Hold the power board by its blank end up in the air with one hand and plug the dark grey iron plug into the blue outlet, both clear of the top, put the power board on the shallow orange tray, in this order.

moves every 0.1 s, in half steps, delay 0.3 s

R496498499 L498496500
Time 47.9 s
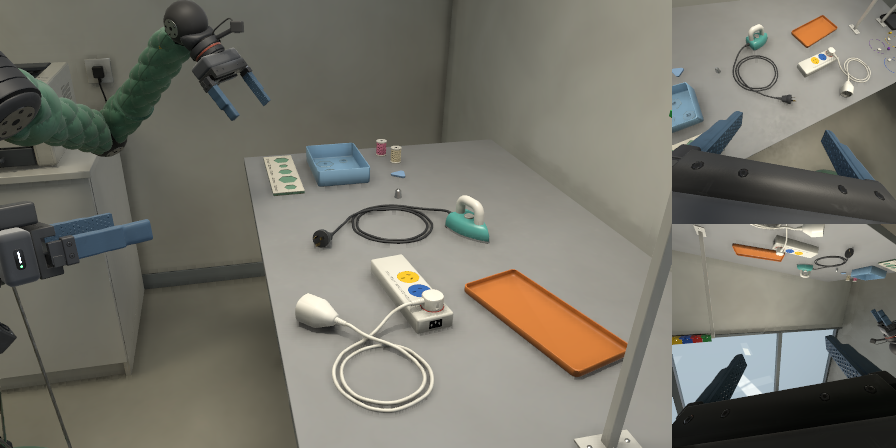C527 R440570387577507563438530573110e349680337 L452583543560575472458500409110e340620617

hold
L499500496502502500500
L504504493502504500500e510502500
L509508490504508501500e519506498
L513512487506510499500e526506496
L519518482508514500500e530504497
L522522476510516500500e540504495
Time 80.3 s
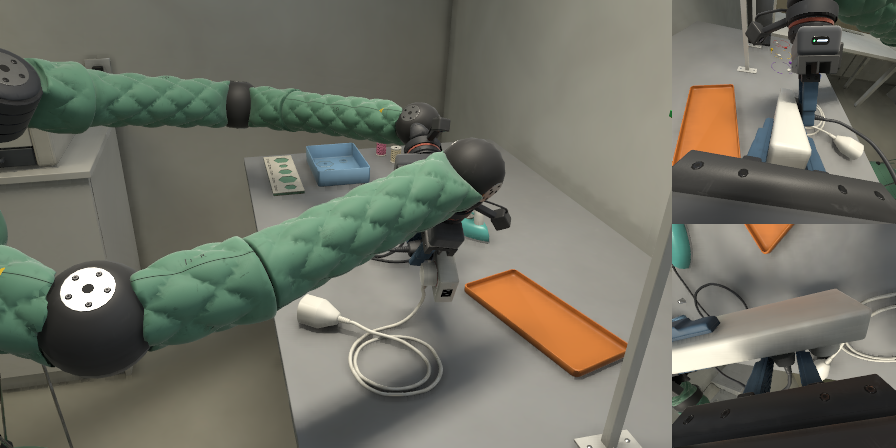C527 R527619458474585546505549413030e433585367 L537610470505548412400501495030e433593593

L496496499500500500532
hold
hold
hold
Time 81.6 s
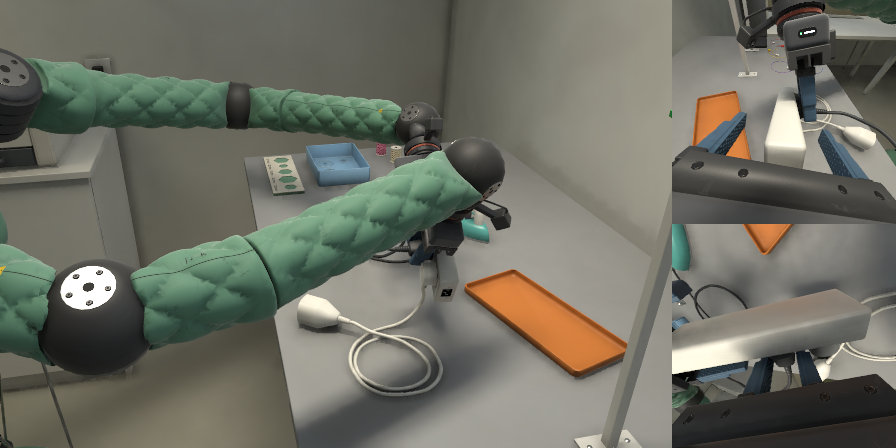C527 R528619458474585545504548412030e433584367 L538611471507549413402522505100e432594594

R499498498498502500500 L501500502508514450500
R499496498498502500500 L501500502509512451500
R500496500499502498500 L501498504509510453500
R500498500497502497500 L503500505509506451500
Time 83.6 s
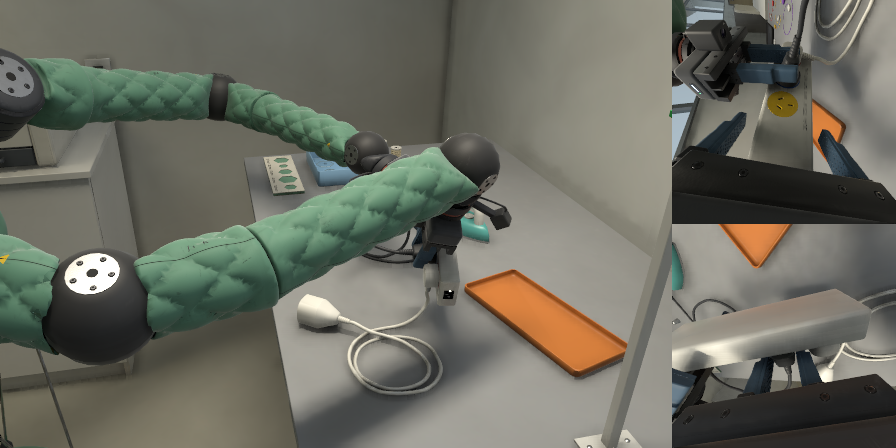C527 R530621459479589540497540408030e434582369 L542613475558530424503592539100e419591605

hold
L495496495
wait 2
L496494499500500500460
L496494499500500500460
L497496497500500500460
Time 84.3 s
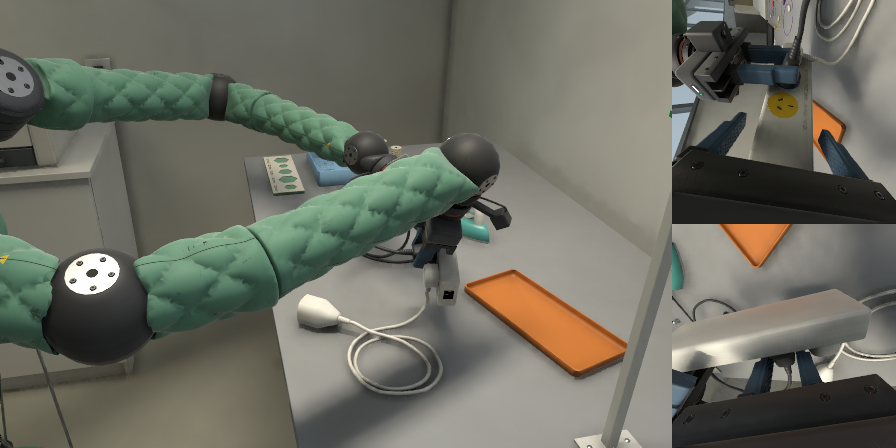C527 R530621459479589540497540408030e434582369 L542613475558530424503592539100e419591605

L497496497500500500460
L497496497500500500490
L497496497500500498490
L497496497500500498490
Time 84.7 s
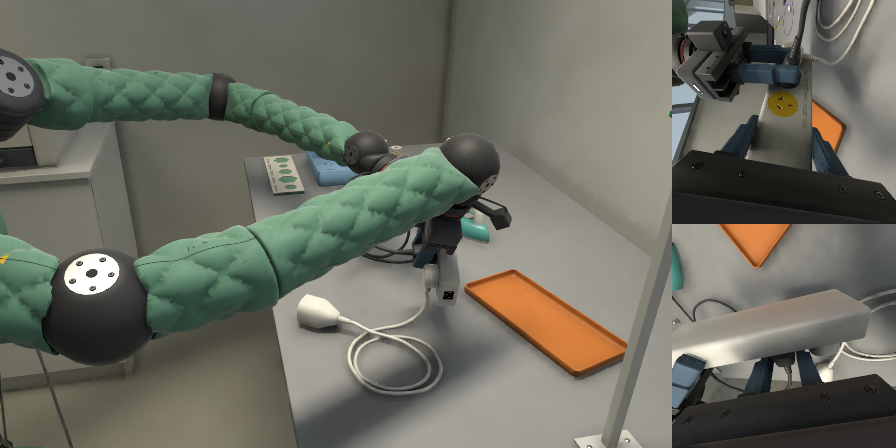C527 R530621459479589540497540408030e434582369 L542613475558530424503592538067e419591605

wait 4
R496496499500500500510
R496496499500500500509
L497494495500498500500
hold
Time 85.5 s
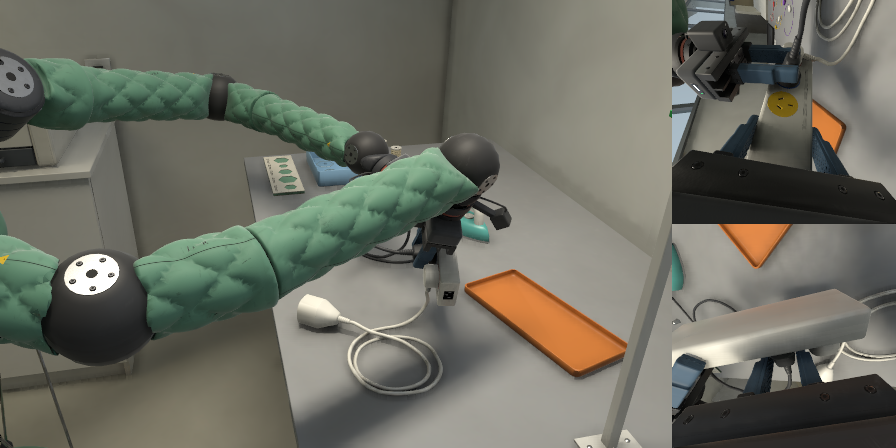C527 R530621459479589540497540408030e434583369 L542613475558529424503592538068e419591605

R497492495 L495494497
R501474488
R503454480500502500500
R489440477496504501500
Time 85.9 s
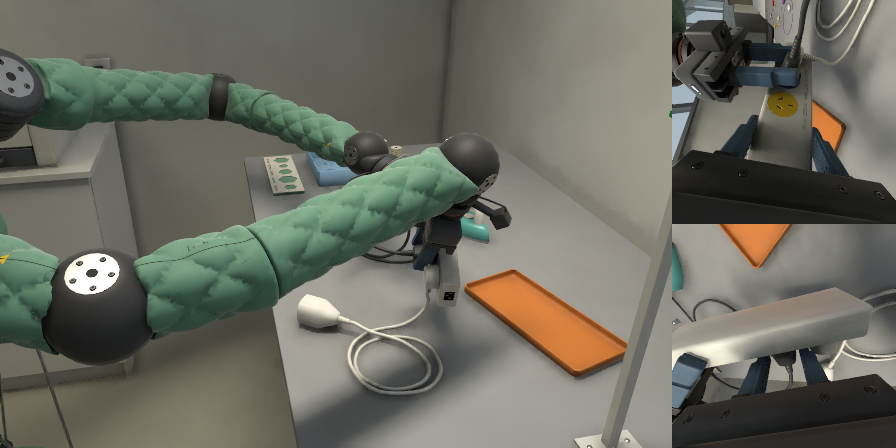C527 R530621459479589540497540408039e434582369 L542613475558530425503592539068e419591605

R466442478489510504500
R434468491482514506500
R411490504478520507500 L497494497
R399504511477522509500
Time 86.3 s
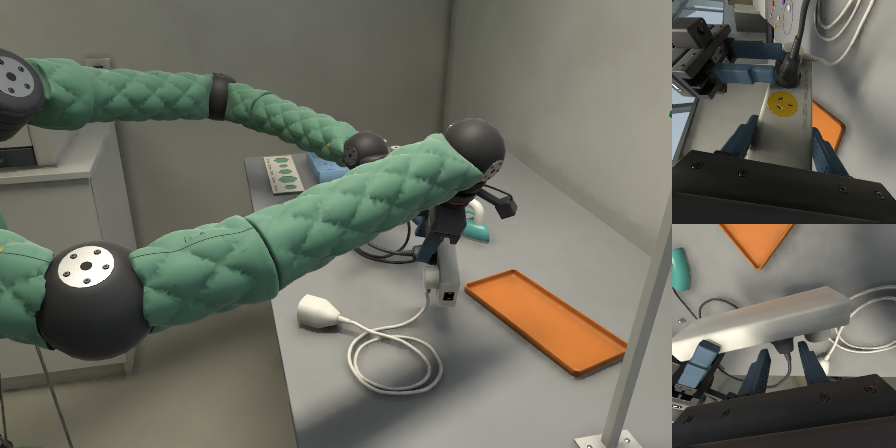C527 R529612455479590538495538408039e434577363 L542614475558530425503592539068e419591605

R395510510475522509500
R401524503473522508500
R410540497473524510500
R431558488475524511500
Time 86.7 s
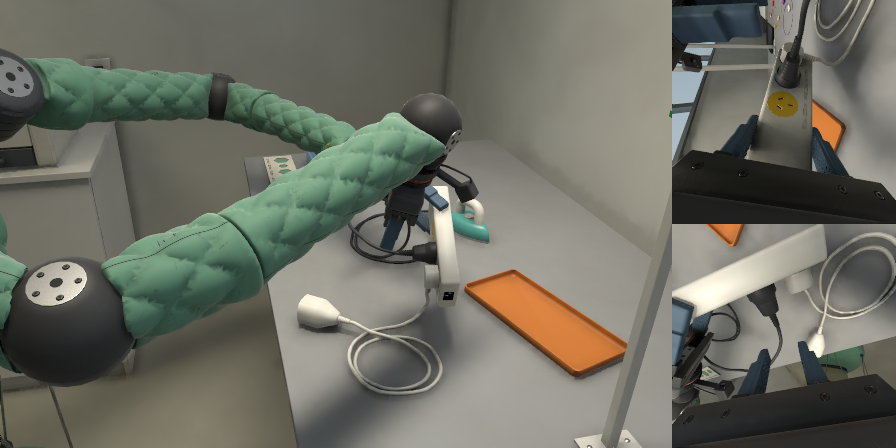C527 R511611456480594526480522405039e432578352 L542613475558530425503592539068e419591605

R449570482475522509500
R464568479480518508500
R473556483484514507500
R480540487489510504500
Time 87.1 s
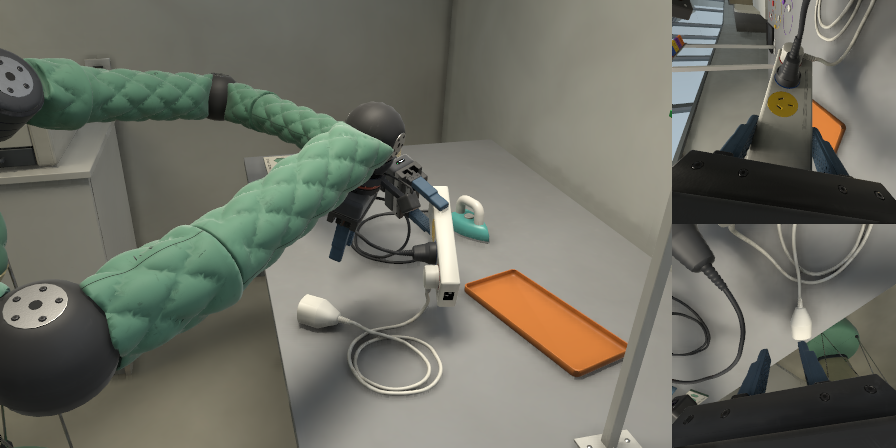C527 R495621455477597512463503407039e430581347 L542613475558530425503592539068e419591605

R486526490491506502500
R491512494
hold
hold
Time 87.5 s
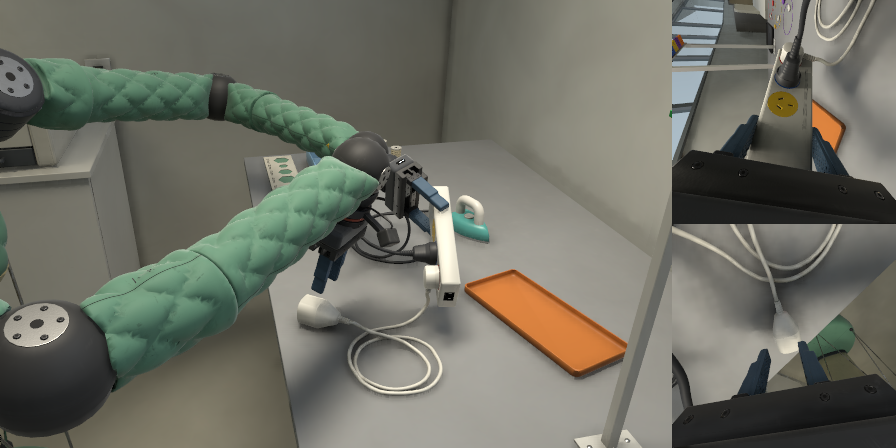C527 R490632451474597504454491412039e429584347 L542614475558530425503592539068e419591605

R498496500500500500531
hold
hold
hold
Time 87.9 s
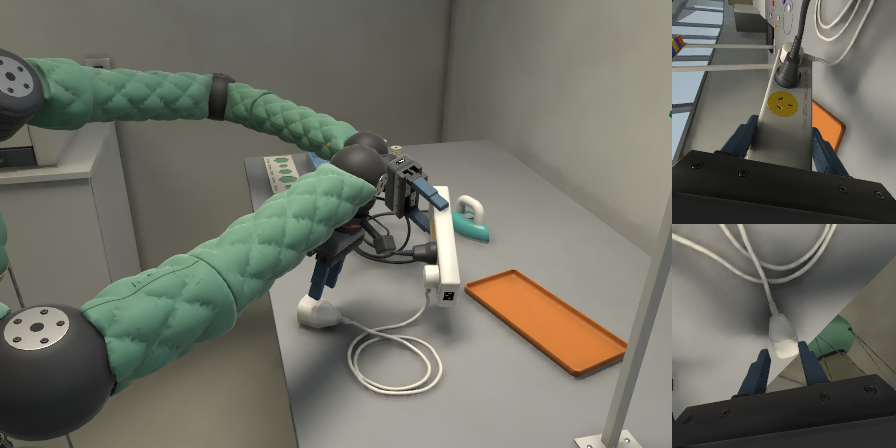C527 R489634451474596503454490412039e429584347 L542613475558530425503592539068e419591605

hold
R496504499
R492514498
R488528499500498500500
R486536499e495536511
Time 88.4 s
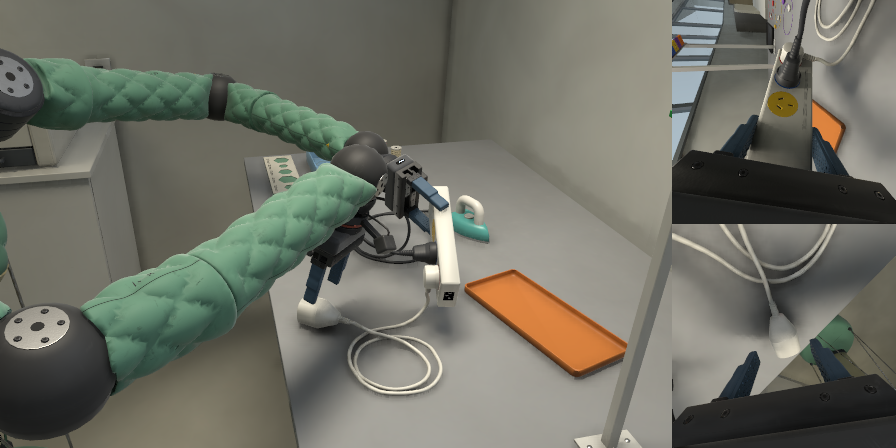C527 R489634451474596503454490412070e429584347 L542613475558530425503592539068e419591605

R485538501500498500500e495534511
R488534499500498498500
R490528500500498498500
R490520500
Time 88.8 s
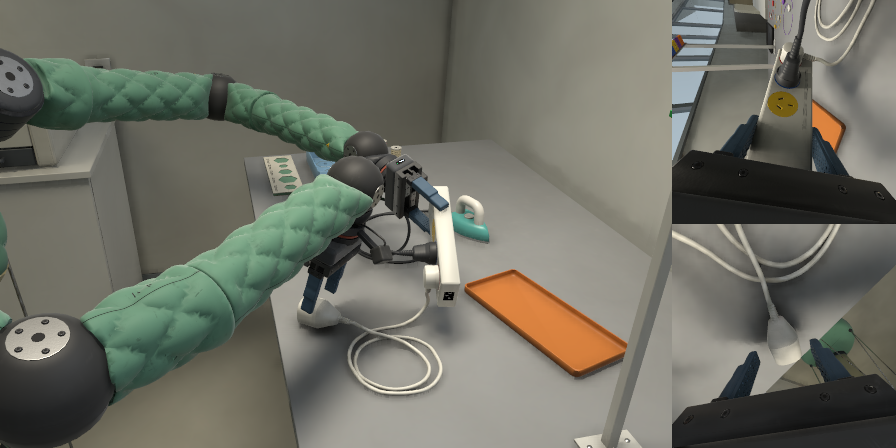C527 R487640451474596502455490412070e428590346 L542613475558530425503592539068e419591605

R492510498
R496502499
R498498500500498500500
hold
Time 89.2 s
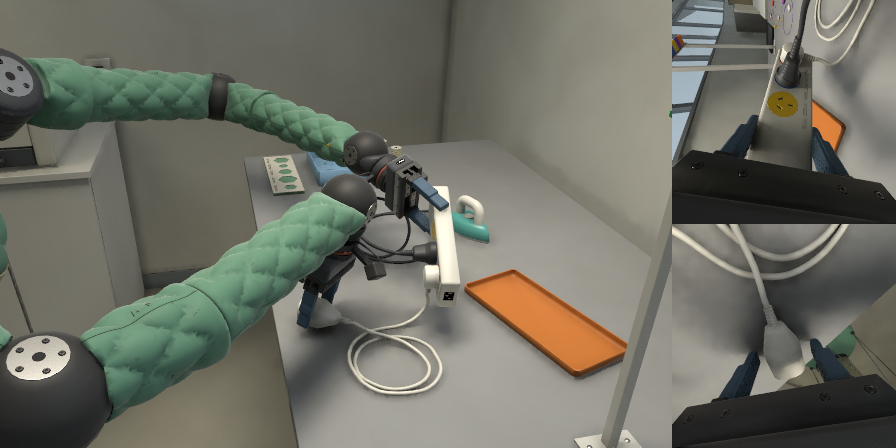C527 R486646451474597502455490411070e427592346 L542613475558530425503592539068e419591605

R499496498500500500460
R499496498500500500460
R496496499500500500460
R496496499500500500460
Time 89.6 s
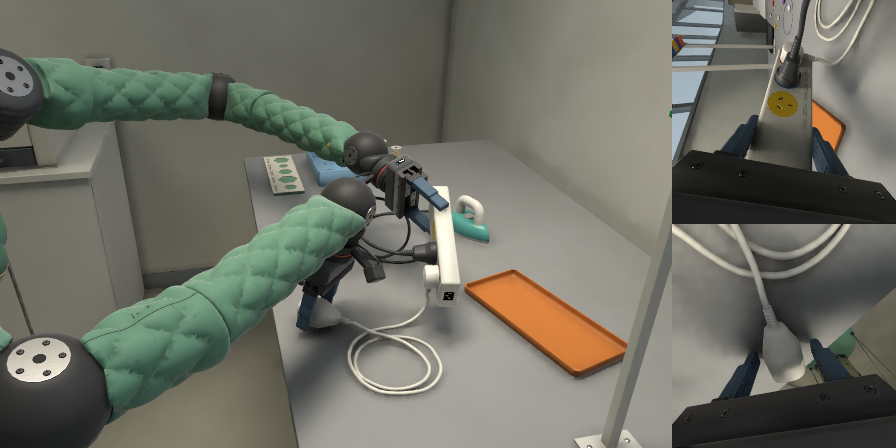C527 R486647451474597502456490411070e427592346 L542614475558530425503592539068e419591605

R498496500500500500460
R498496500500500500490
R498496500500500500490
R494496499500502500490 L501496496497498503500
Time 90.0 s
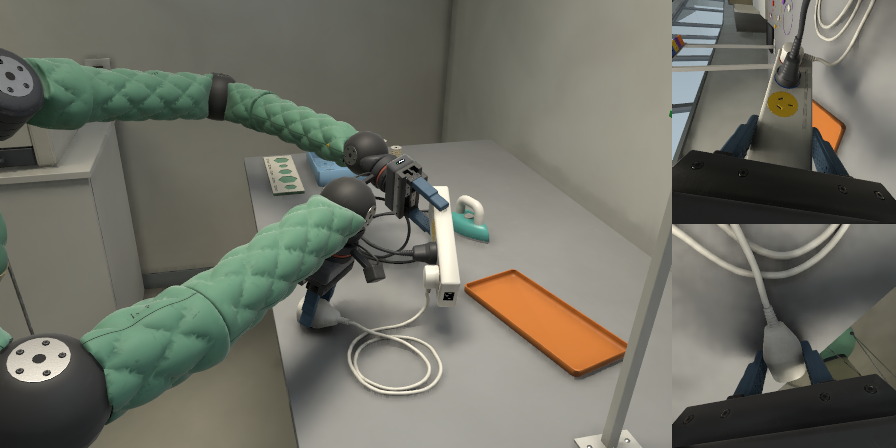C527 R486647451474597502456490411045e427592346 L542613475558530425503592539068e419591605

R492496498500506498500 L507500496495494511500
R488496497500508498500 L516506493491490521500
R483496494502512500500 L522510493487488528500
R481494493502514500500 L527514492484486533500
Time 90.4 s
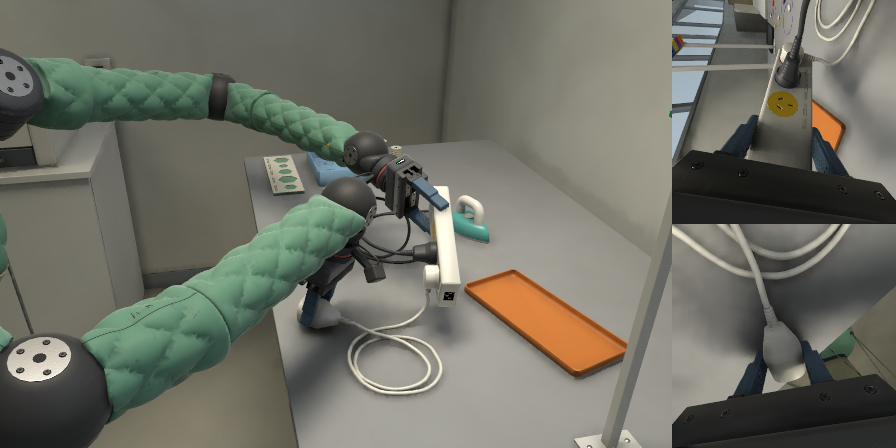C527 R485647451474597502455490411045e427592345 L542614474558530425501592538068e420592604

R479494495500516500500 L531516491483482537500
R476494496500516500500 L533516489483480539500
R477494495500516500500 L531518489483482539500
R477494495500516500500 L531516489481482539500
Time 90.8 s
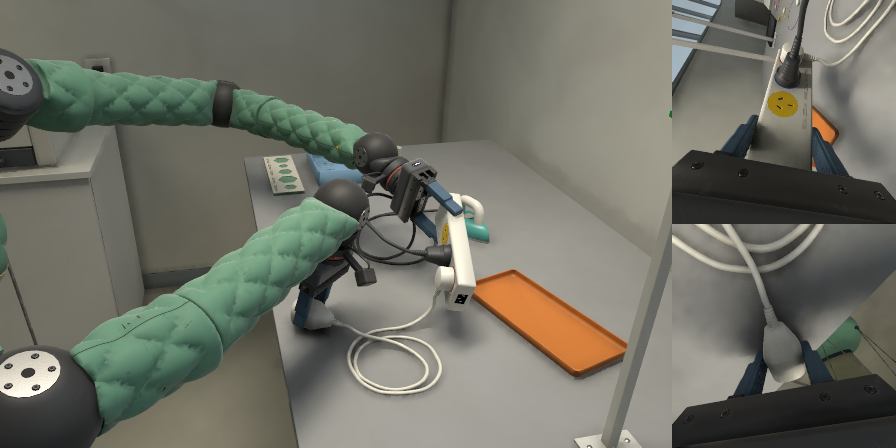C527 R482646450475597505447491415045e426593341 L548617473558537427477593529068e424596599

R477494495500516500500 L533516491480480541500
R477494495500516500500 L531516491482482541500
R479494495500516500500 L531514491483482539500
R477494495500518500500 L533516489483480539500
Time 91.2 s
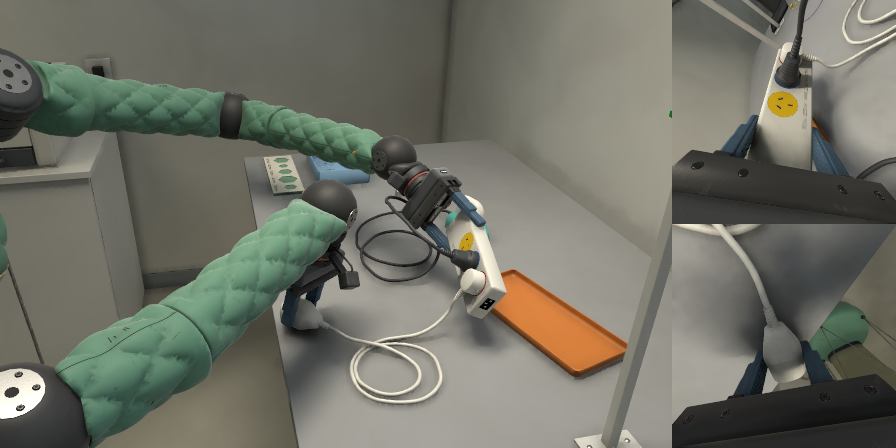C527 R478646450475597508438490422045e424595337 L555622471555544430448585512068e430602592

R477494495500516502500 L531516489481480539500
R477494495500516500500 L531516489481482539500
R479494495500516500500 L531518491483482539500
R479494495502516500500 L529520488483482539500
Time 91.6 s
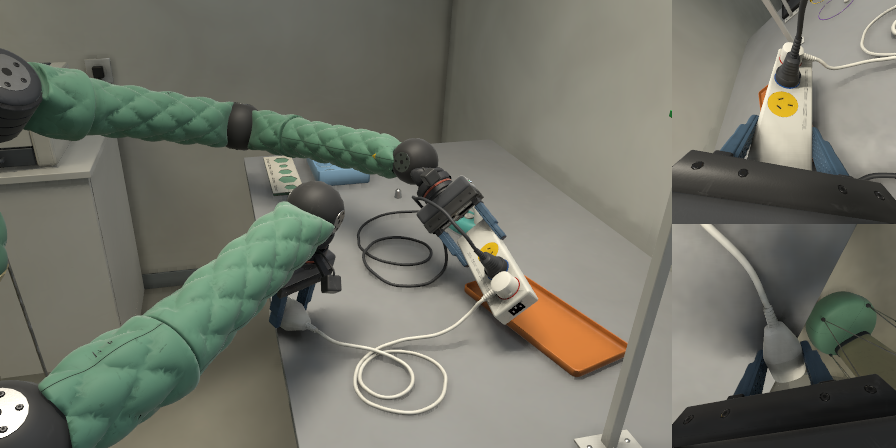C527 R473646448477597511429490430045e422596333 L563627469550552431425565495068e436606585

R477494495502518500500 L530522486482480541500
R477496495500516500500 L530522486483480539500
R479496493500516500500 L527522488483482537500
R481496495500514500500 L523522491484484531500
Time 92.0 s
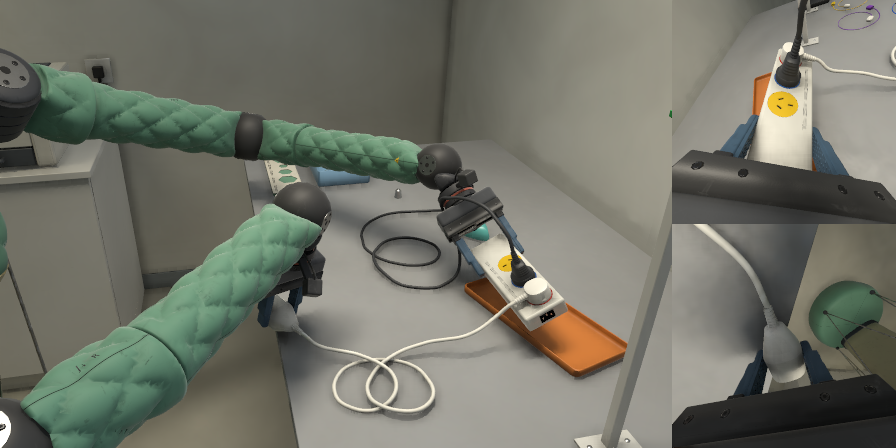C527 R469645448478596514421490439045e420598329 L570632467543557430411539477068e443609576

R482494496500512500500 L521518490485486527500
R486494497500508500500 L516512493489488520500
R490496498500506500500 L510506494492492515500
R492496498500504500500 L505500497496494509500
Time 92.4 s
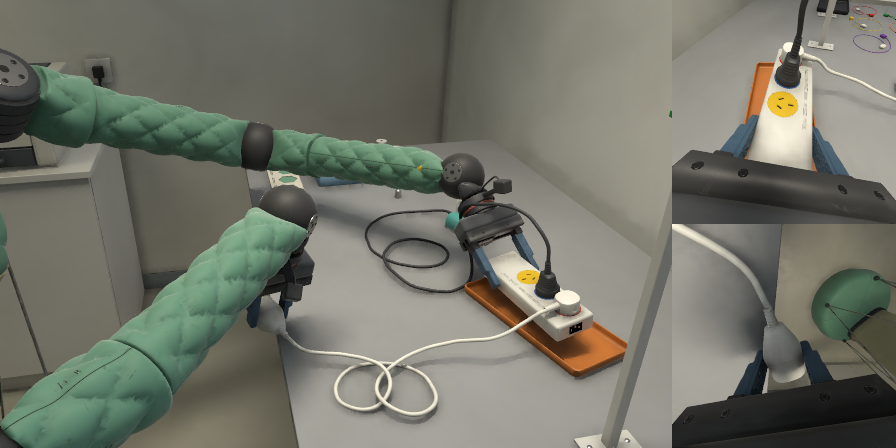C527 R465645447479597516415490448045e418599326 L576638465536560429408512463068e447612568

hold
R498496500500502500500
hold
hold
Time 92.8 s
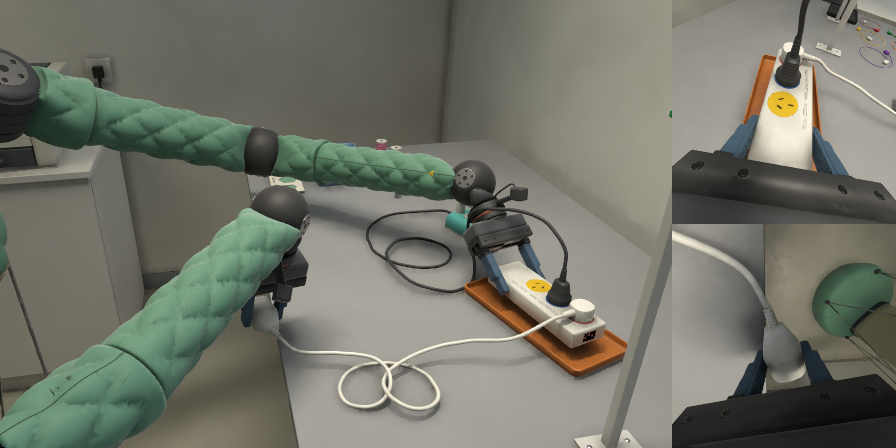C527 R464645446480597517413490451045e417599325 L578641464533561428409500459068e449613565

hold
hold
L500492502
hold
L500492502
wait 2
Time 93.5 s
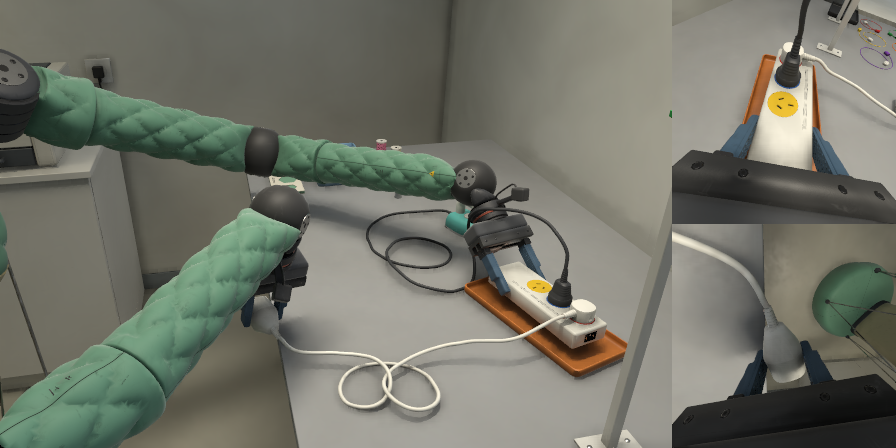C527 R464645446480597517413490452045e418599325 L578641464533561428409500459068e449612565

R510498502500494500500 L499498498
R523498507500488500500 L499502498
R538498513500482500500 L499508498496500499500
R547498517500476500500 L499508498
R555500519500472500500 L497508497499500498500
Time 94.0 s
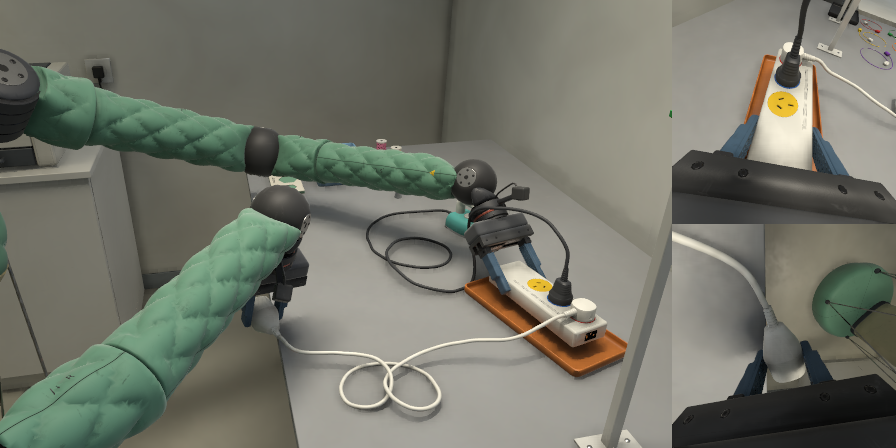C527 R466645447479596516415490449045e419598327 L578641464533561428409500459068e449613565

R557498520500472498500 L497508497
R550498516499476498500 L497508497
R540498512499480498500 L497504497
R527502508500486500500 L496502499
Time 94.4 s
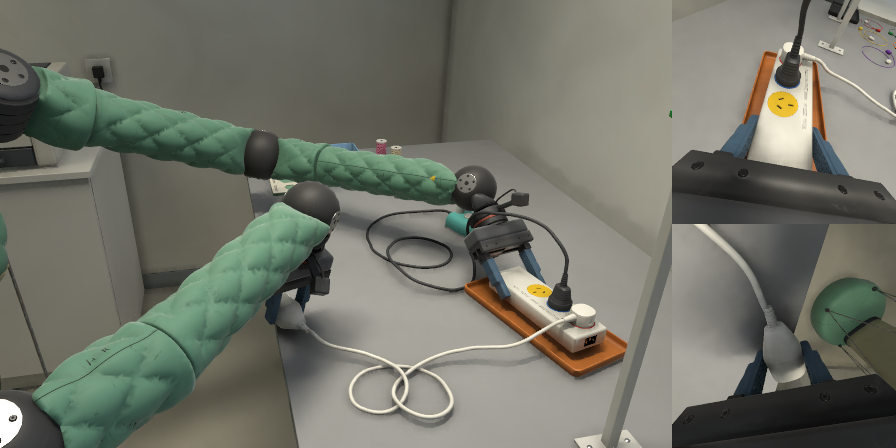C527 R477645451476596512425490435045e424595337 L579644464533560427409501459068e449614565

R516504504500492500500 L498500500
R503504503
R500500500
hold
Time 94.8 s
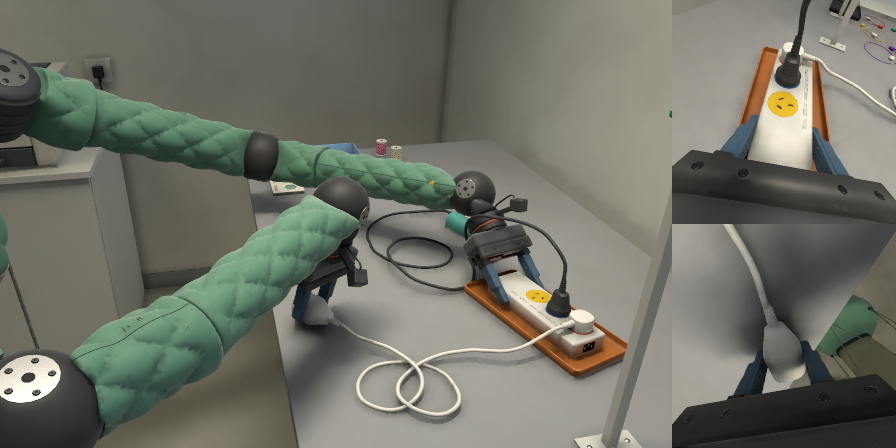C527 R485646453475596509434489425045e427594344 L578646464533560427409500459068e449615564

L498498500
R498498500500498500529
hold
hold
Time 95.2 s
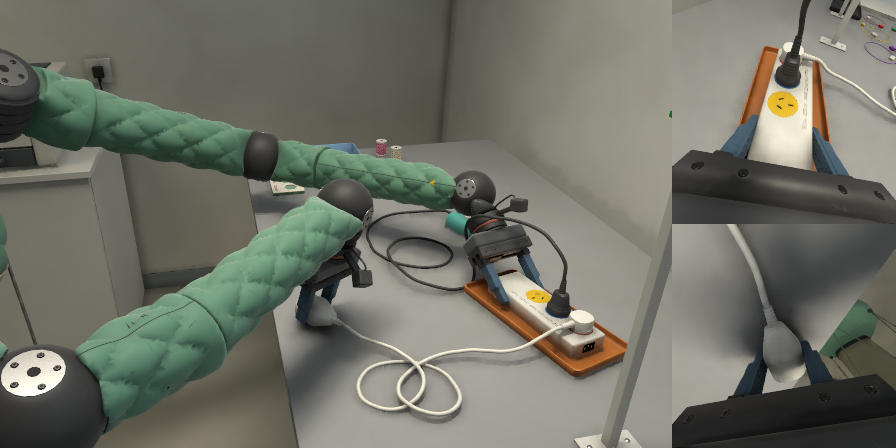C527 R485647453475597508435490425045e427594344 L578646464533560427409500459068e449615564

hold
R499492498
R503470497
R510446494
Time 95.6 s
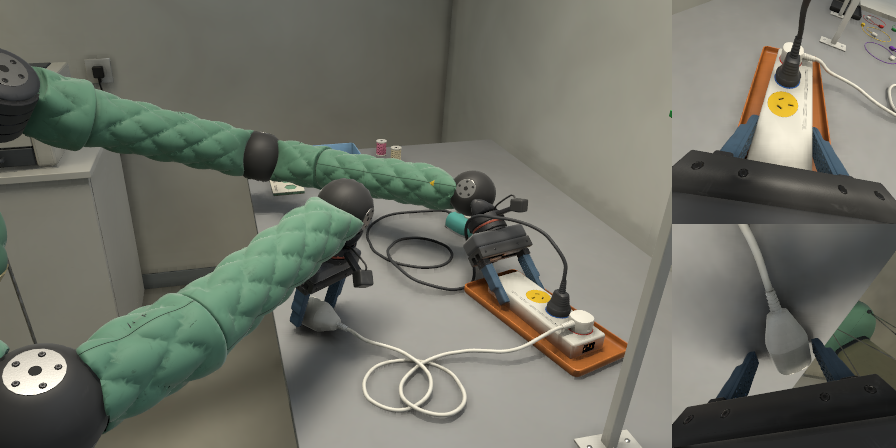C527 R485647453475596508435489424074e427594345 L578646464533561427409500459068e449615564

R514434493
R514436495
R507460497
R502482499
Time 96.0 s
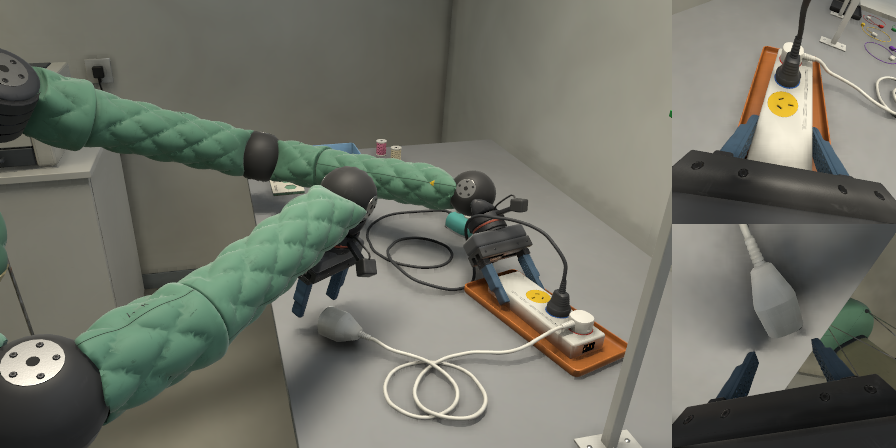C527 R487638452475597508435490424074e428589344 L578646464533561427409500459068e449615564

R499496498
hold
R499498498
R507498487500494498500
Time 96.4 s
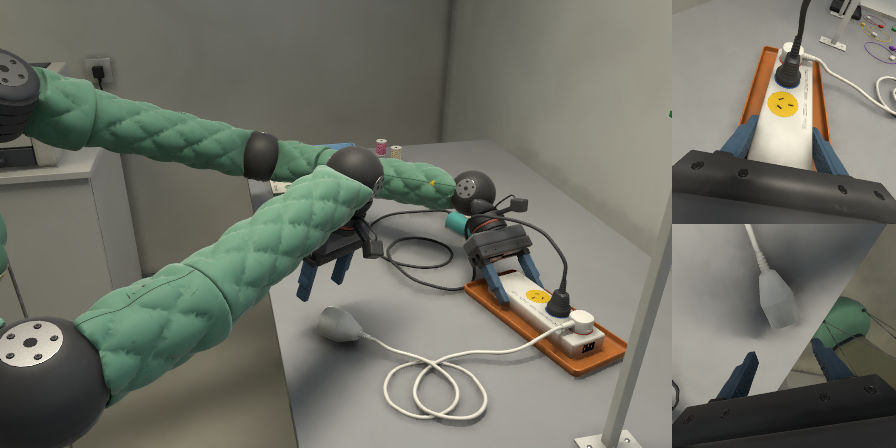C527 R489633452475596508435489424074e428586345 L578646464533561427409500459068e449615564

R518498475500488498500
R529498464502482500500
R534504459502478500500
R527522463500482498500
R515540473499486498500
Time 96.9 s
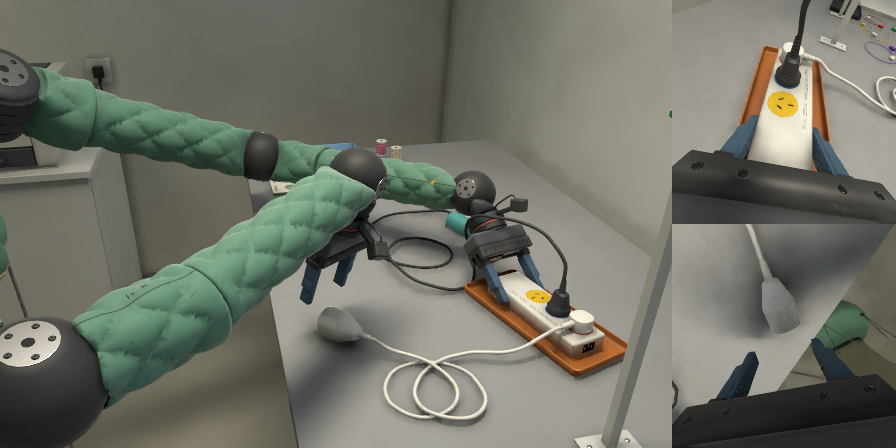C527 R491634449475597507440490421074e428585344 L578646464533561427409500459068e449615564

R501548488
R493542496500498500500e498536516
R490532500
R492522500
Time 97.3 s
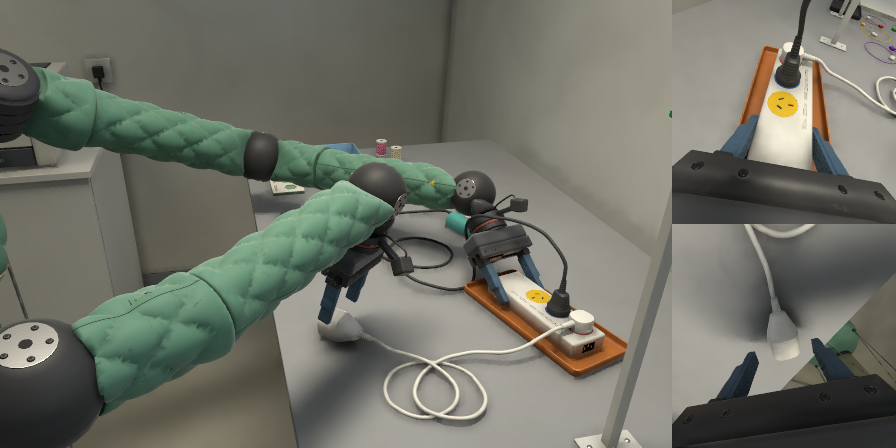C527 R497640442475597504450490414074e428587343 L578646464533561427409500459068e449615564

hold
hold
R498496500
hold
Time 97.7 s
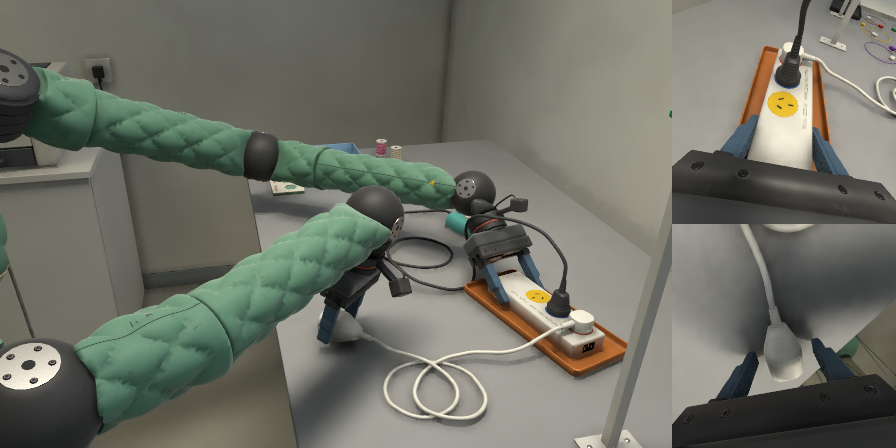C527 R495647442474597504450490414074e427591343 L578646464533560427409500459068e449615564

R498498500500500500460
R498496500500500500460
R498496500500500500460
R498496500500500500460
R496498499500500500460
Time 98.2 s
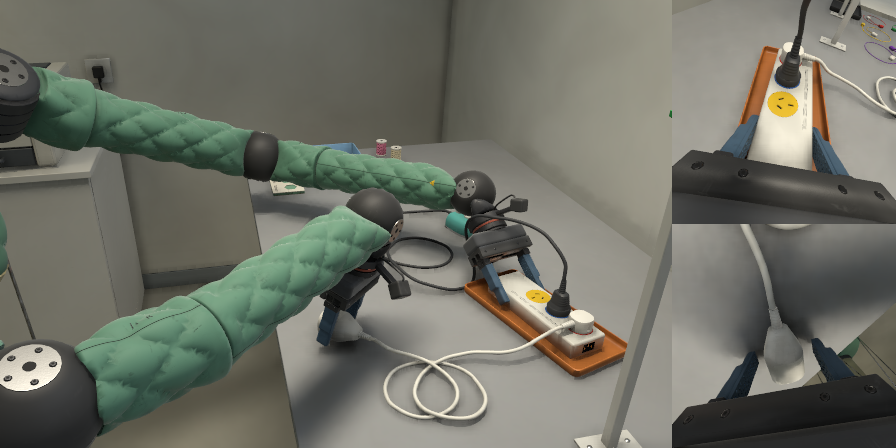C527 R495647442474597504450490414059e427591343 L578646464533560427409500459068e449615564

R496498499500500500490
R496496499500500500490
R483494502500504500490
R466490504500510498500
R447488506500516498500
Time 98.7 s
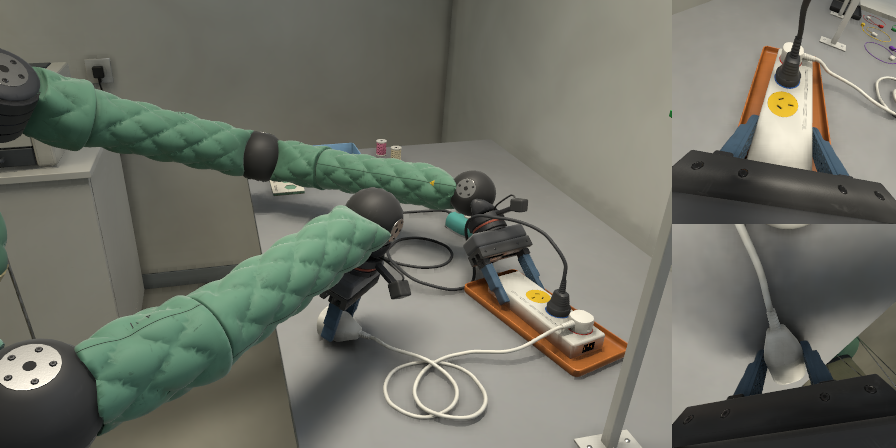C527 R495647442474597504450490414046e427591343 L578646464533560427409500459068e449615564

R435488507502522500500
R422490508501526502500
R413494510500528502500
R411496512500528500500
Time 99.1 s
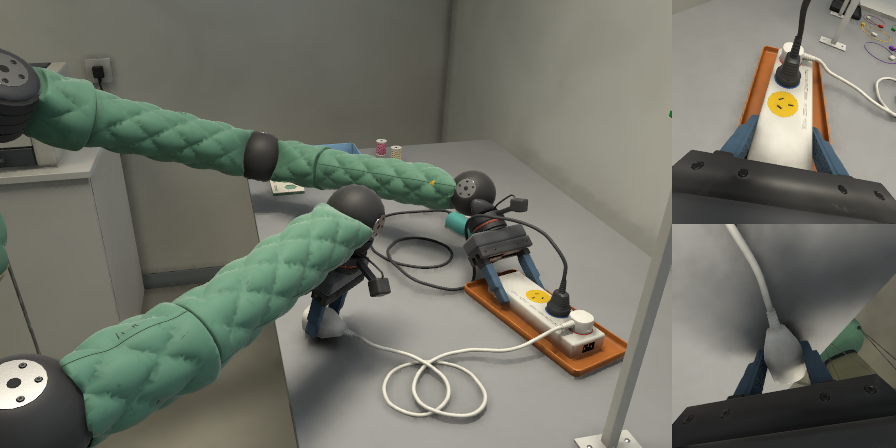C527 R486646444476597507441491420046e424593337 L578646464533560427409500459068e449615564

R411498512500528500500
R415496511501528502500
R420496510501528502500
R430496508502524500500
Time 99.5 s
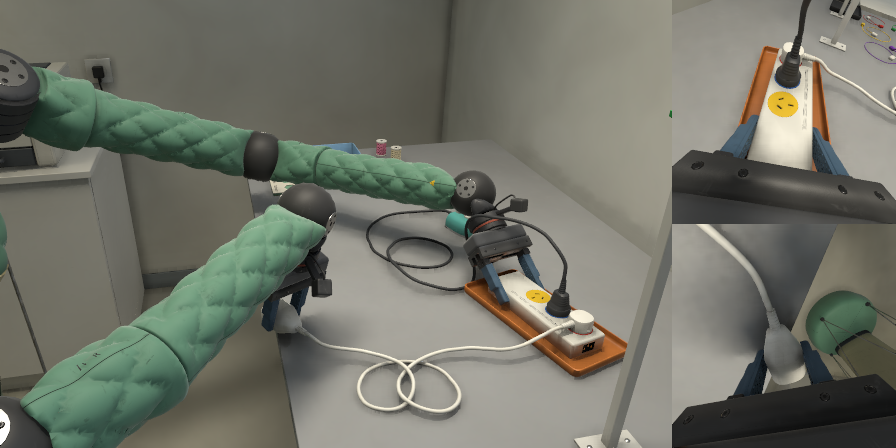C527 R468645446478597512426491434046e420597329 L578646464533560427409500459068e449615564

R443498507500518500500
R454496506500514502500
R470496505500510502500
R500498502500502500500
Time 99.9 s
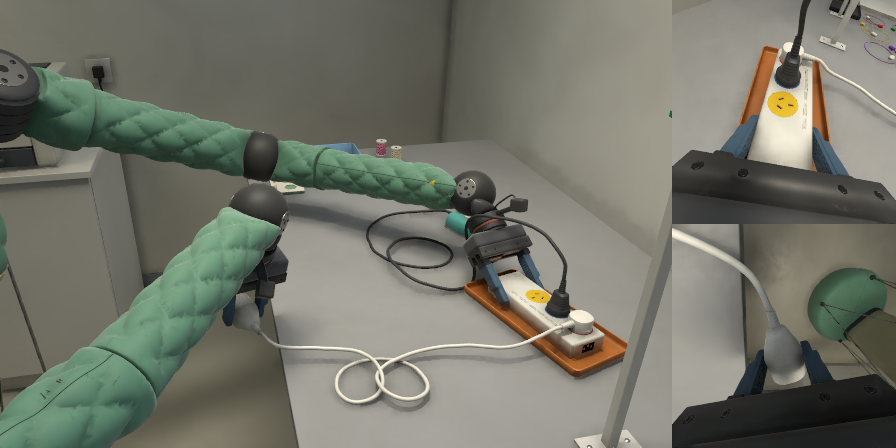C527 R453645448480597516416491447046e416601323 L578646464533560427409500459068e449615564

R526498504500492500500
R548496507500486500500
R562496508500482500500
R574498509500478500500 L498498500
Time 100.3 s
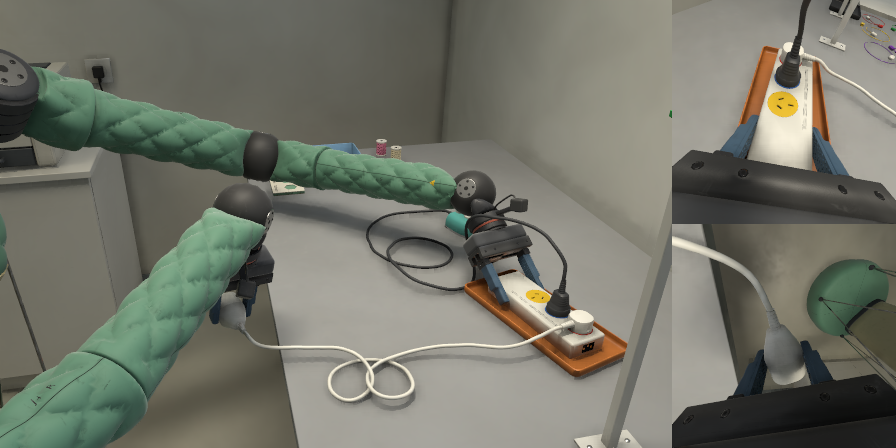C527 R452645449479597516415490448046e416601324 L578646464533560427409500459068e449615564

R580498511500476500500
R580498511500478498500
R574496509500480498500
R560496506500482498500
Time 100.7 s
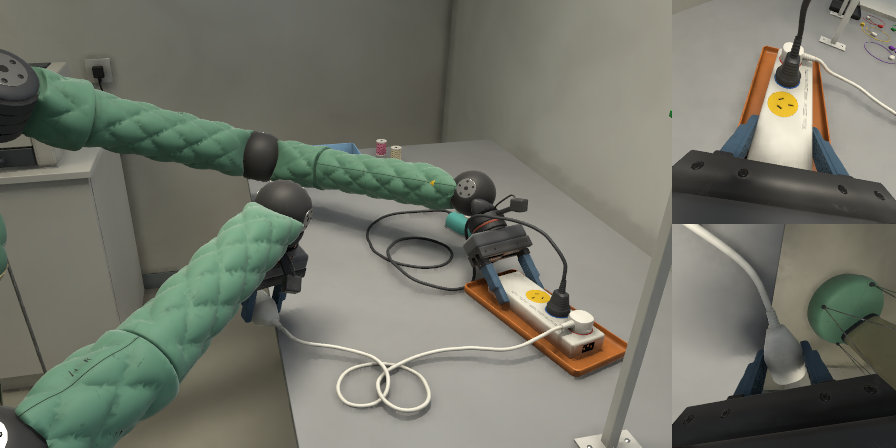C527 R468645451476596513424490436046e422598333 L578646464533560427409500459068e449615564

R548498505500484498500
R530504503500490498500
R514508501
R504506501
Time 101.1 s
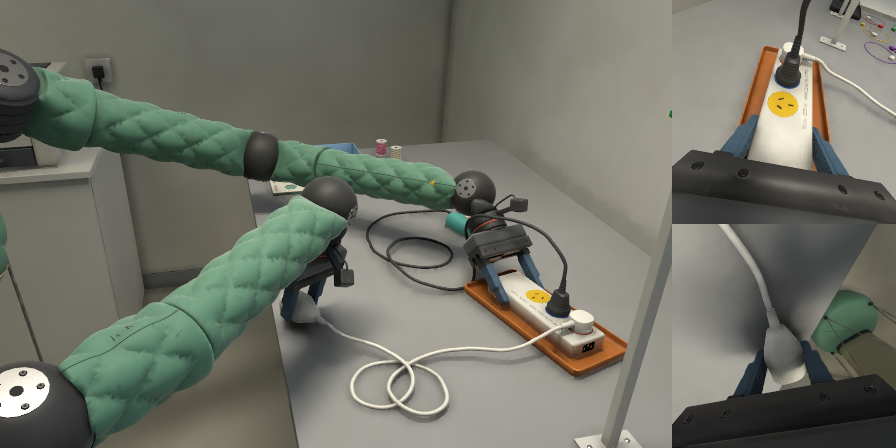C527 R482645453475596510433490426046e426594342 L578646464533560427409500459068e449615564

hold
hold
R496496499500498500500
hold
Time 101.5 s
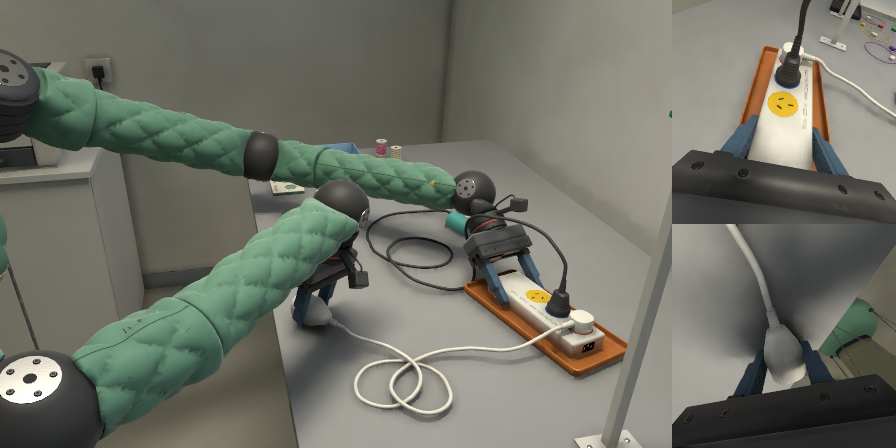C527 R484647453476597509434491425046e426594343 L578646464533560427409500459068e449615564

R498498500500500500528
hold
hold
hold
hold
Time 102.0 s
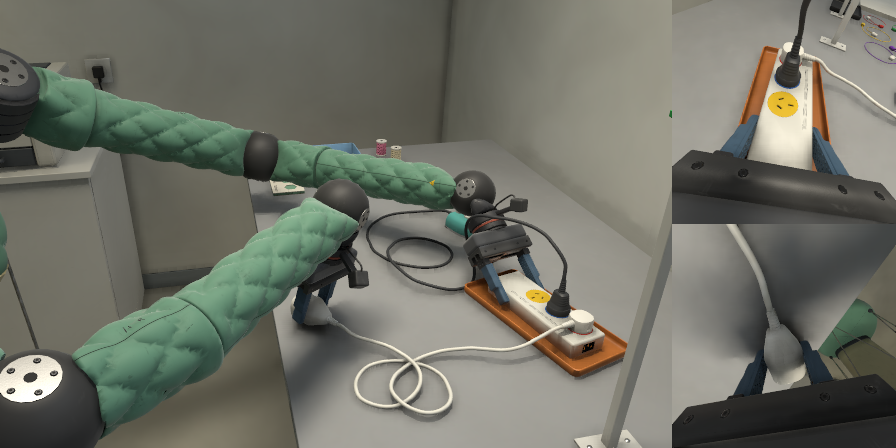C527 R484647453475597509435490425065e426594343 L578646464533560427409500459068e449615564

hold
R500482498
R507458496
R512438495
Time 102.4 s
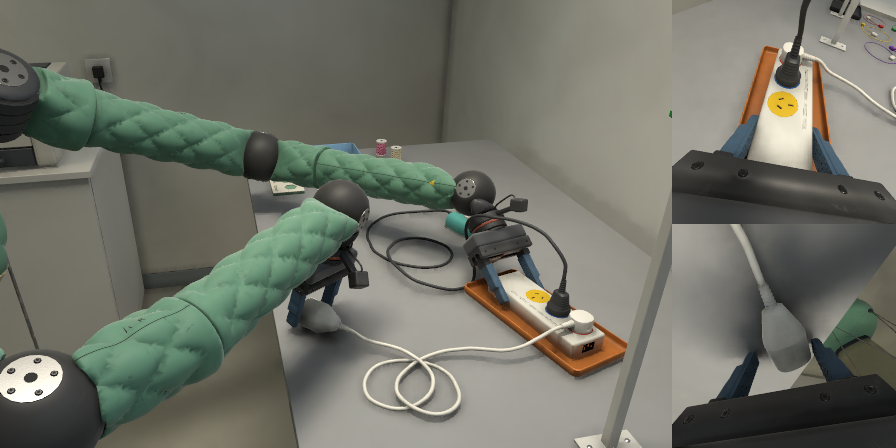C527 R484647453475597509435490425074e426594343 L578646464533560427409500459068e449615564

R514432493e509478514
R510446494
R505472497
hold
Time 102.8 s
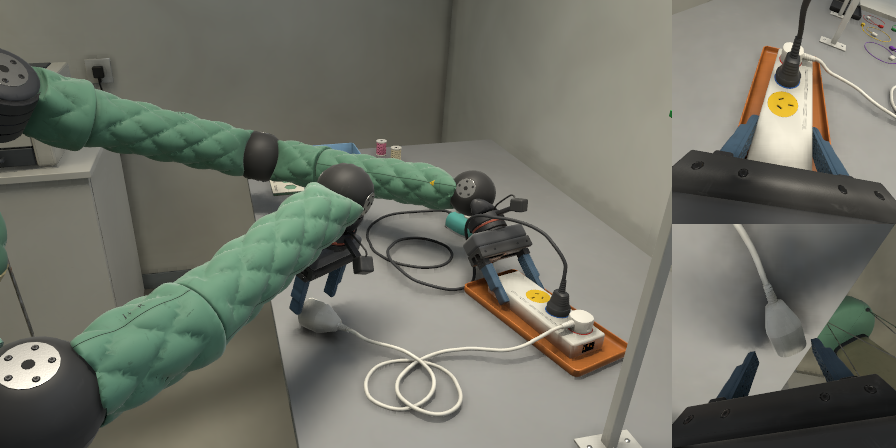C527 R486637452476597509435490425074e427589343 L578646464533560427409500459068e448615564

hold
hold
L496496499500500500500
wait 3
L498496500500500500511
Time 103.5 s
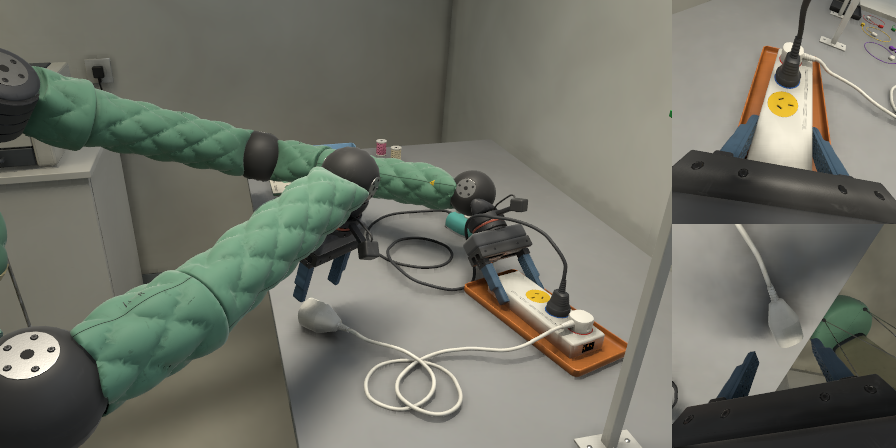C527 R487634452475596509435490425074e428588344 L578646464533561427409500459068e448615564

hold
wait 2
R496492499 L499488496
R494480501 L503472488499500498500
R490464500 L509456479499500496500
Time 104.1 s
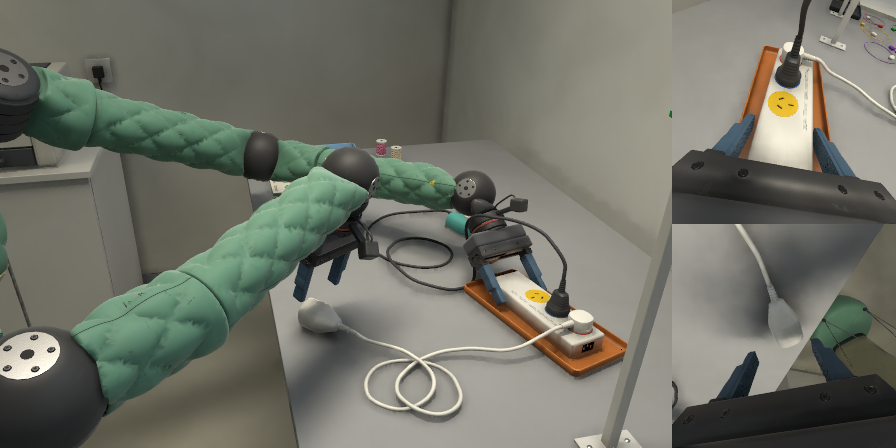C527 R487634452475596509435490425074e428588344 L578646464532561427409500459079e448615564

R488450499 L516442475502504492500
R481444492 L523440479506512485500
R469450476 L531458491512520474500
R460460460 L537476500516526467500
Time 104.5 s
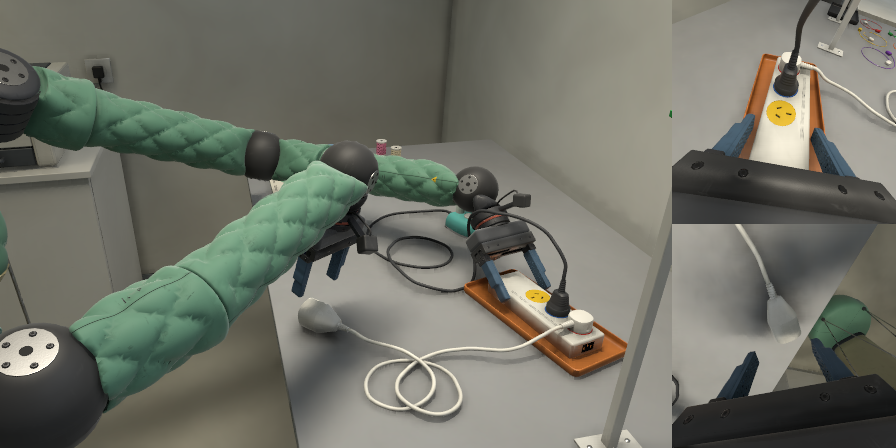C527 R486629452475597509435490425074e428585343 L580640461533560427409502460079e451613562

R457470447 L538484503516530465500
R458478441e481470440 L538484505516528465500
R455482438500500500500e478462435 L538484505517528463500
R455482438e475476439 L537482507517528463500
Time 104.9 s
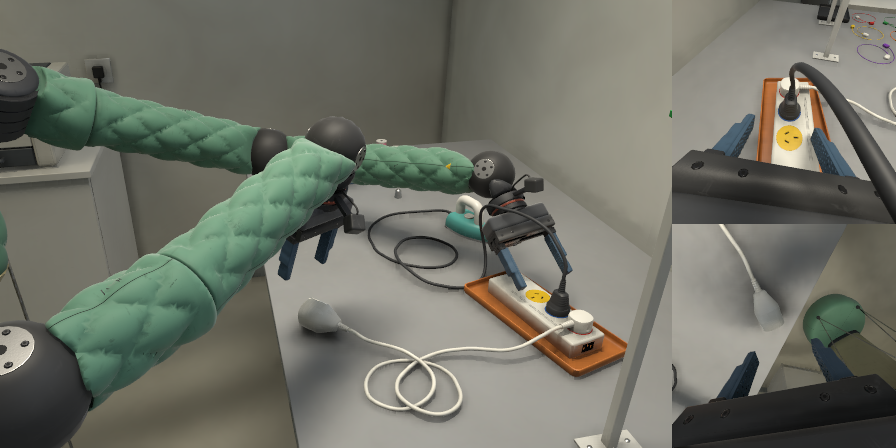C527 R480620446476597509435491425074e425582334 L587633460533560427406522475079e456610555

R455484440e474500447 L538484505517530463500
R455484438e472502446 L539482507517530463500
R456482440e471504450 L538476511516528465500
R456482440e469504450 L536464521516526465500
